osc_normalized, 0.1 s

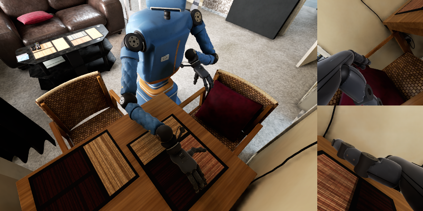R 790 -423 45, 41 -1 -91, 91 -3 41, 54, tips 116 36 57, 29 106 123, 6 107 125, -18 107 121. L 438 51 15, 26 0 -97, -97 0 -26, 96, tips 17 13 122, 29 -106 123, 6 -107 125, -18 -107 121. Camera 842 -641 757, -49 38 -79, 63 77 -1

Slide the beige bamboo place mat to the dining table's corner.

[0.072, -0.003, -0.075, 0.000, 0.000, 0.000, -0.12, 0.000, 0.000, 0.000, 0.000, 0.000, 0.000, 0.000, 0.000, 0.000, 0.000, 0.000, 0.000, 0.000, 0.000, 0.000, 0.000, 0.000, 0.000, -1.00, 0.000, 0.000, 0.000, 0.000, 0.000, 0.000, 0.000, 0.000, 0.000, 0.000, 0.000, 0.000]
